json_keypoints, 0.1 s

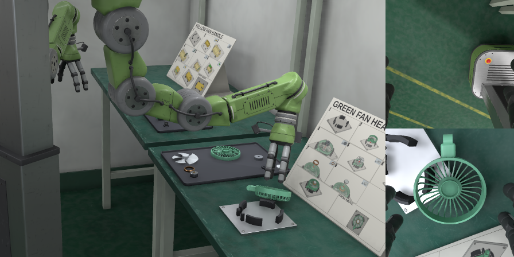R 429 -463 75, -36 -14 -92, 83 41 -38, 116, tips 19 -66 147, 18 65 147, -18 65 147, -18 -65 147. L 406 425 156, 0 0 -100, 0 -100 0, 126, tips 18 74 147, 18 -74 147, -18 -74 147, -18 74 147. Base. Camera -843 -1190 745, 73 59 -35, 64 -76 5
{"right": {"points": [472.9, -446.6, 185.6, 373.3, -490.5, 101.1, 485.5, -435.1, 48.8], "thumb": [18.7, -66.3, 146.6], "index": [18.4, 65.4, 147.0], "middle": [-18.4, 65.4, 147.4], "ring": [-18.4, -64.9, 147.2]}, "left": {"points": [406.6, 425.4, 275.9, 406.3, 352.4, 155.9, 406.3, 498.5, 155.9], "thumb": [18.4, 74.0, 146.6], "index": [18.4, -74.1, 146.5], "middle": [-18.4, -74.1, 146.5], "ring": [-18.4, 74.1, 146.5]}, "base": [0.0, 0.0, 0.000]}

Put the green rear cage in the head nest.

{"right": {"points": [471.1, -447.0, 184.8, 370.9, -491.5, 100.1, 485.6, -434.6, 47.6], "thumb": [18.8, -67.1, 146.2], "index": [18.4, 67.5, 146.3], "middle": [-18.4, 67.3, 146.7], "ring": [-18.4, -67.1, 146.5]}, "left": {"points": [405.7, 425.8, 276.2, 405.5, 352.5, 156.3, 405.5, 498.6, 156.0]}, "base": [0.0, 0.1, 0.000]}
